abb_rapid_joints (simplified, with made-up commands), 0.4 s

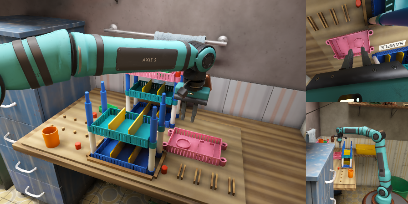R joints 25 11 86 1 83 -39, 702 -302 170, 0 1 -100, -23 97 1, 24. Camera 111 -514 563, 75 46 -48, 55 -84 5
MoveAbsJ [25.5,10.8,85.8,0.6,83.3,-38.9], v10, fine, tool0;
g_MoveTo 23.8;

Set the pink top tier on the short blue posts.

MoveAbsJ [30.1,19.6,80.2,0.4,79.9,-43.5], v300, fine, tool0;
